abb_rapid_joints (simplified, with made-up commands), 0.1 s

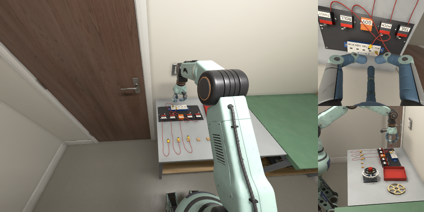R joints -3 43 66 0 64 -66, 616 29 126, 0 0 -100, 36 93 0, 21, tips 0 -19 133, 16 9 133, -16 9 133. Torso joints 287. Base. Camera 51 205 688, 68 -4 -74, -6 -100 0
MoveAbsJ [-2.6,43.0,65.9,-0.1,64.2,-66.1], v10, fine, tool0;
g_MoveTo 21.3;
Set_thumb [0.0,-18.9,132.7];
Set_index [16.0,9.2,132.7];
Set_middle [-16.2,9.3,132.7];
Set_torso [287.4];
Set_base [0.0,0.0,0.0];

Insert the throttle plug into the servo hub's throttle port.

MoveAbsJ [-2.6,44.2,66.9,-0.1,61.9,-66.1], v100, fine, tool0;
Set_thumb [0.0,-18.9,132.6];
Set_index [15.6,9.5,132.1];
Set_middle [-15.8,9.7,132.1];
Set_base [-0.2,0.1,0.0];
